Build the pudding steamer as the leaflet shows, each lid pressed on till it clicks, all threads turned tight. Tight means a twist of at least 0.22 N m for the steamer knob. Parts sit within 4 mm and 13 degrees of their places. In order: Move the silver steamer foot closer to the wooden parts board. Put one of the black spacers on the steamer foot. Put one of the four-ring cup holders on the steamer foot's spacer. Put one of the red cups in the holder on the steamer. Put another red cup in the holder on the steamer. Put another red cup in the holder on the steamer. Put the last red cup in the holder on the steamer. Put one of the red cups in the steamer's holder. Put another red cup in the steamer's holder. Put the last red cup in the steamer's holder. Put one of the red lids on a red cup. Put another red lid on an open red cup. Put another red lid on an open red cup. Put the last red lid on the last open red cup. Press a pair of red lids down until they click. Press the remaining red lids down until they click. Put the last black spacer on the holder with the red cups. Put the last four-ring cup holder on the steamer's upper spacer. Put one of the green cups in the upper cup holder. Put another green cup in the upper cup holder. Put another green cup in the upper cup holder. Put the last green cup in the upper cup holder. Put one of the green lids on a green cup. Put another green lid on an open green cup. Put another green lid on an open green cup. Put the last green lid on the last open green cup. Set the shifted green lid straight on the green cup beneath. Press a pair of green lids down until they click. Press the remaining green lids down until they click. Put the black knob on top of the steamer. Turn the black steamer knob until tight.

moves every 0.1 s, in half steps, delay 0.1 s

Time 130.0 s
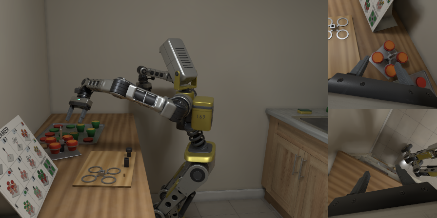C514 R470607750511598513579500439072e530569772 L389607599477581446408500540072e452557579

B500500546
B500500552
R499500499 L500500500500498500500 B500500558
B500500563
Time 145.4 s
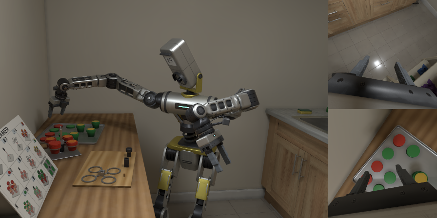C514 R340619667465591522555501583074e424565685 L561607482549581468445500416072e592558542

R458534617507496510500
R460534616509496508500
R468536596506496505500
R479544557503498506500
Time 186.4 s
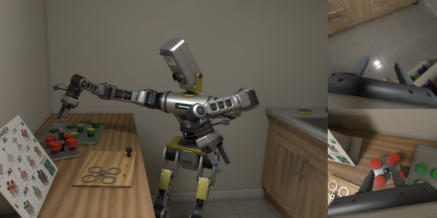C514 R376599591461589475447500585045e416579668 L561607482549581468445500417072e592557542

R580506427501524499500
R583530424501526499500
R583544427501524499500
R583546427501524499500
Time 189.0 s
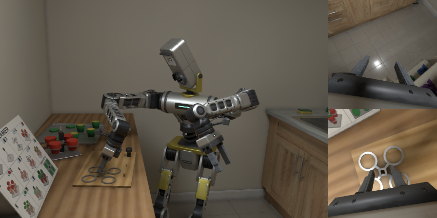C514 R438641534458591503507500600045e437580600 L561607482549581468445500417072e592557542

hold
hold
R500500500500500500460
R500500500500502500460
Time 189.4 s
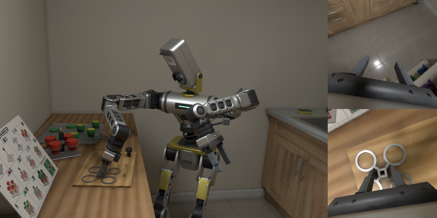C514 R438644534458591503507500600045e437582599 L561607482549581468445500417072e592557542

R500500500500500500473
hold
R500496500
R500474500
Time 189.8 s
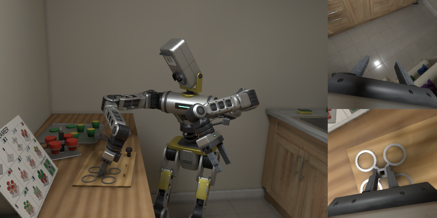C514 R438644534458591503507500600023e437582599 L561607482549581468445500417072e592557542

R496446504
R481418518500496500500
R461406535500490500500
R439418553500482500500
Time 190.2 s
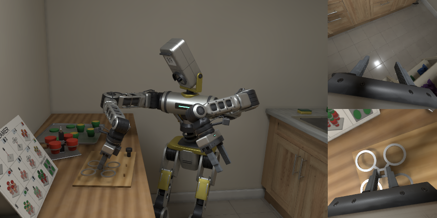C514 R436635536458591503506500600023e435577602 L561607482549581468445500417072e592557542

R426438567500478500500
R416448575500476500500
R415450576500476500500e451484605
R417450576500476500500e461488606
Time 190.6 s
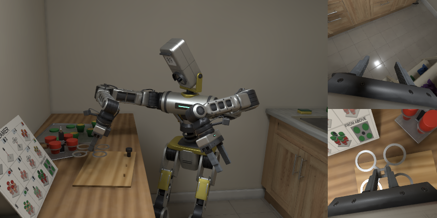C514 R421620549458591496491500600023e423571620 L560607482549581468445500417072e592557542

R419452575500476500500
R417452576500476500500
R417450576500476500500
R419450575500476500500
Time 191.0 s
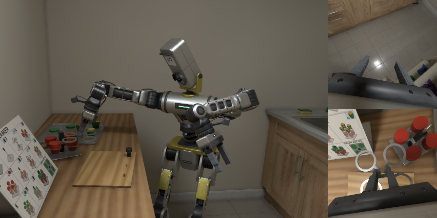C514 R404610565460591488473500596023e416571643 L561607482549581468445500417072e592557542

R417450573501476501500
R416452575501476501500
R419458575500476500500
R426488570500478500500
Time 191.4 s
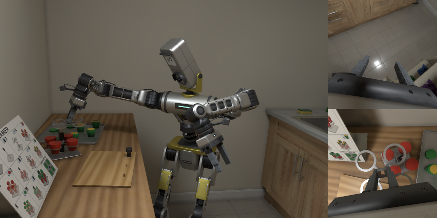C514 R384598584463591481454500589023e415575662 L561607482549581468445500417072e592557542

R435524560500480500500
R460546537499488501500
R486550515
R499534501501498501500
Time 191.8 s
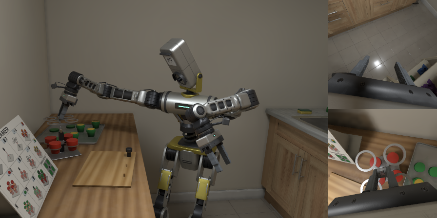C514 R373604594465591476445501583023e416580671 L560607482549581468445500417072e592557542

R500516500
R501504499
hold
hold
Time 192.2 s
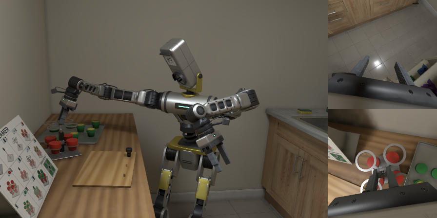C514 R373607594465591477444500583023e416581671 L560607482549581468445500417072e592557542

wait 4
R500502500
R500506500
R499516501
R501524501
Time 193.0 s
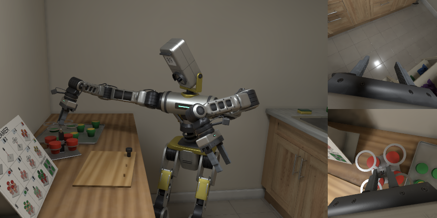C514 R373608594465591477444500583023e416581671 L560607482549581468445500417072e592557542

R501530501
R500528500
R499518501
hold
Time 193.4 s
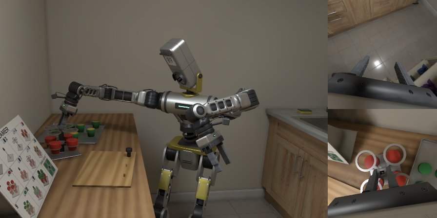C514 R373615594465591477444500583023e416582673 L560607482549581468445500417072e592557542

hold
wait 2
R500504500
R500510500
R501514501
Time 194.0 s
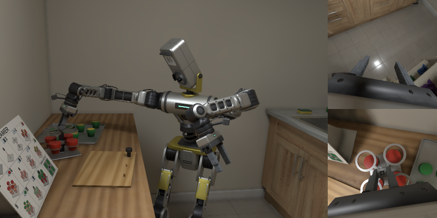C514 R373616594465591477444500583023e416583673 L561607482549581468445500417072e592557542

R501514501
hold
hold
hold
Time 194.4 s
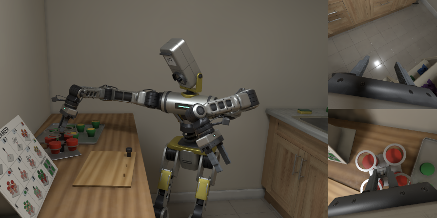C514 R373618594465591476444500583023e417583674 L561607482549581468445500417072e592557542

R500502500500500500540
R500502500500500500540
R500502500500502500540
R500500500500502500512
hold
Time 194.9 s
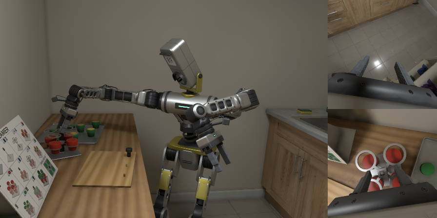C514 R373618594464591477445500583074e417583673 L561607482549581468445500417072e592557542

hold
R500486500
R500462500
R502434507500504500500
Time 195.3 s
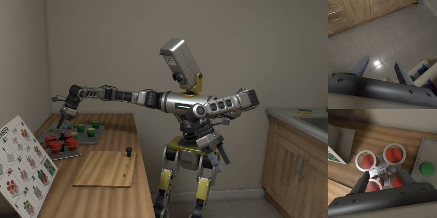C514 R373617594464591477445500583074e417583673 L561607482549581468445500417072e592557542

R505416524500512500500
R506430555501526501500
R511470593503546503500
R513508617503558503500
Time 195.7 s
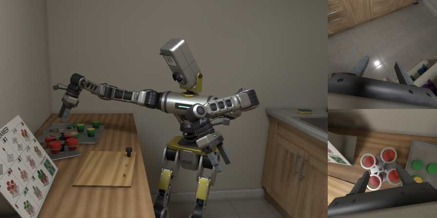C514 R373602600462590480453499588074e417581673 L561607482549581468445500417072e592557542

R515524624502562504500e526544566 Le500500500
R517530625503562503500
R518530624501562501500
R519532625501564501500
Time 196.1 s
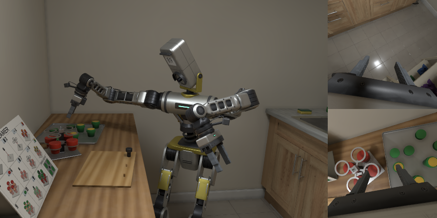C514 R377605625455589499495498600074e422590686 L561607482549581468445500417072e592557542

R521532627503564503500e544514567
R521530627503562503500e552490571
R522528625503562503500e559472575
R522528622503562503500e562460569
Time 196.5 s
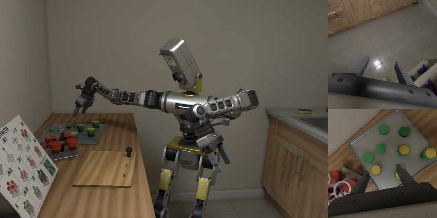C514 R381612652458589520540498592074e431593701 L561607482549581468445500417072e592557542

R522528622503562503500e564450563
R524526621502562504500e568434553
R525526622502562504500e566428543
R525526620503560503500e562426531
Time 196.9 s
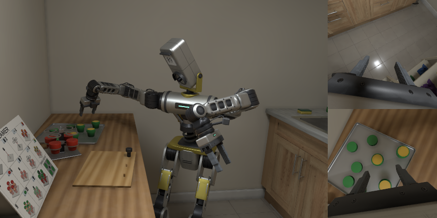C514 R386618678470587538576498565074e445583714 L560607482549581468445500417072e592557542

R523528615501560501500
R518532591500548503500
R511540552500528503500
R505538521
